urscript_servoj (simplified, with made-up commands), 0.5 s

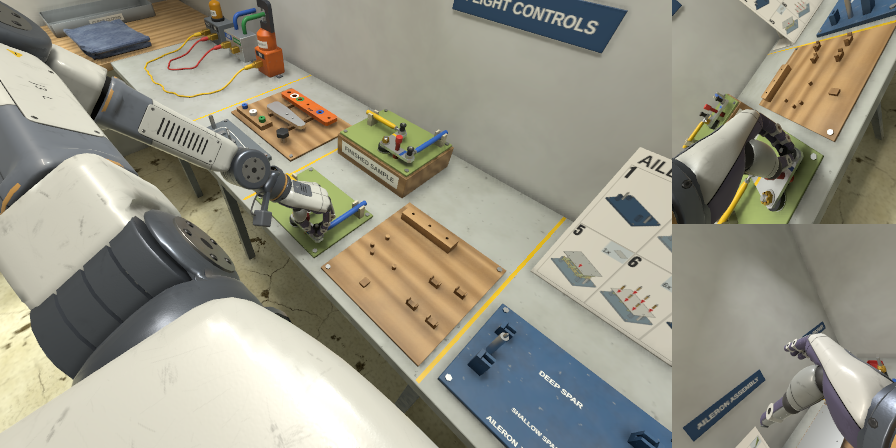R joints 33 54 23 137 28 -89 92, 478 -427 529, 94 20 -26, 29 -89 36, 96, tips 15 -12 123, 21 106 124, 4 106 125, -13 107 122, -28 104 102. L joints 22 106 -67 120 115 -5 -42, 360 426 53, 8 1 -100, -87 49 -6, 4, tips 14 -37 124, 24 -55 125, 5 -57 125, -10 -43 56, -22 -42 51. Torso joints 765. Base. Head 49 50. Camera 100 58 604, 42 49 -77, 76 -65 0
right: servoj([0.5685, 0.9360, 0.4000, 2.3913, 0.4888, -1.5599, 1.6005])
right: rq_move(0)
right: set_thumb([0.015, -0.012, 0.123])
right: set_index([0.021, 0.106, 0.124])
right: set_middle([0.004, 0.106, 0.125])
right: set_ring([-0.013, 0.107, 0.122])
right: set_little([-0.028, 0.104, 0.102])
left: servoj([0.3771, 1.8514, -1.1629, 2.1023, 2.0149, -0.0867, -0.7353])
left: rq_move(246)
left: set_thumb([0.014, -0.037, 0.124])
left: set_index([0.024, -0.055, 0.125])
left: set_middle([0.005, -0.057, 0.125])
left: set_ring([-0.010, -0.043, 0.056])
left: set_little([-0.022, -0.042, 0.051])
set_torso([0.765])
set_base([0.000, 0.000, 0.0000])
set_head([0.8572, 0.8736])

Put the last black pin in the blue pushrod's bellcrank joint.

left: servoj([0.3843, 1.8572, -1.1640, 2.1063, 2.0189, -0.0937, -0.7344])
left: rq_move(198)
left: set_thumb([0.014, -0.025, 0.124])
left: set_index([0.024, -0.068, 0.126])
left: set_middle([0.005, -0.069, 0.126])
left: set_ring([-0.010, -0.042, 0.058])
left: set_little([-0.021, -0.041, 0.051])
set_base([0.000, 0.000, -0.0002])
set_head([0.8561, 0.8736])
